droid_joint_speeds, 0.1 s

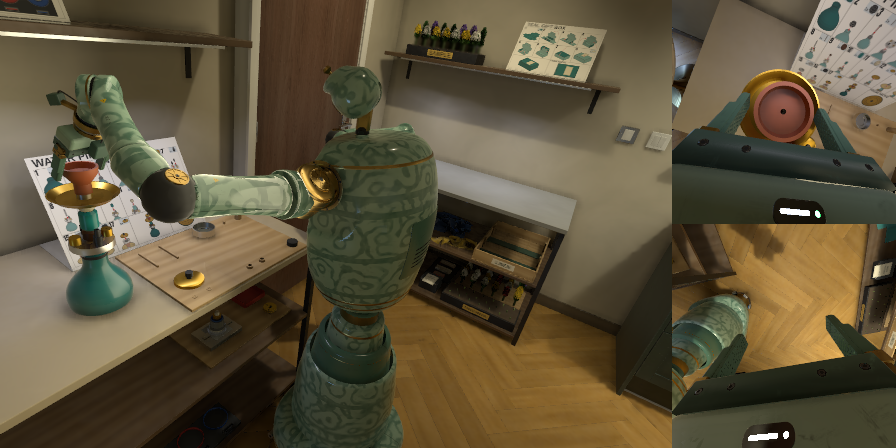R joints 92 15 87 122 52 122 2, 192 -568 175, 0 0 -100, 0 -100 0, 110. L joints 140 79 -107 94 119 -101 53, 522 512 367, 51 6 -86, 14 -99 1, 90. Torso joints 275. Base. Camera -384 918 716, 44 -78 -44, -83 -54 13

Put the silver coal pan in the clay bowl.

[-0.01, -0.01, 0.00, 0.00, 0.00, 0.00, 0.01, 0.00, 0.21, -0.02, 0.13, 0.04, 0.29, -0.47, 0.26, 0.18, 0.000, 0.000, 0.000, 0.00]
